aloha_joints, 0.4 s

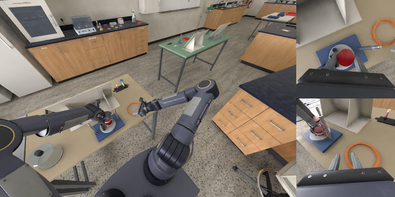R joints 72 52 50 121 20 1 70, 465 -238 61, 60 52 -61, 66 -75 0, 35. L joints -20 49 10 98 129 -31 38, 507 -29 102, 30 -16 -94, -48 -88 0, 55. Torso joints 591. Base. Head -37 49. Camera 35 -49 743, 52 -40 -75, -61 -80 0
[-0.342, 0.857, 0.175, 1.713, 2.252, -0.549, 0.655, 0.50, 1.258, 0.910, 0.871, 2.111, 0.342, 0.016, 1.224, 0.32, 0.591, 0.000, 0.000, 0.000, -0.652, 0.848]

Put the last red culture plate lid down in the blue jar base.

[-0.360, 0.868, 0.147, 1.727, 2.223, -0.516, 0.690, 0.41, 1.258, 0.910, 0.871, 2.110, 0.342, 0.016, 1.224, 0.32, 0.591, 0.000, 0.000, 0.000, -0.650, 0.848]
